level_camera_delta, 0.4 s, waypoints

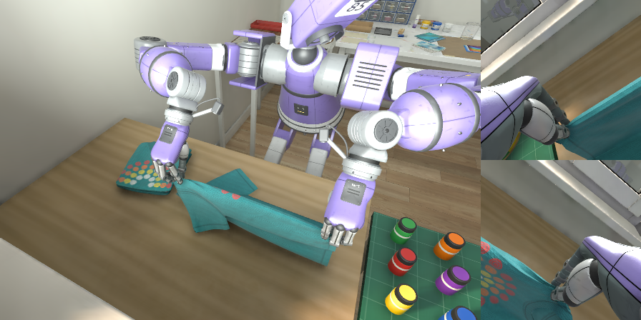R -155 477 460, 0 100 0, -43 0 -90, 1, tips 15 35 125, 21 51 126, 2 51 126, -13 47 122. L 177 478 301, 0 100 0, 43 0 90, 0, tips 14 -39 125, 21 -51 126, 4 -50 125, -12 -47 122. Base. Camera 1404, 0 67 74, 100 1 0

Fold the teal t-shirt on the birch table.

R508481518500500500499t505538481i497478490m503488494r500500499 L508480518500500500500t505465482i498521490m500509495r500500500 B500500500
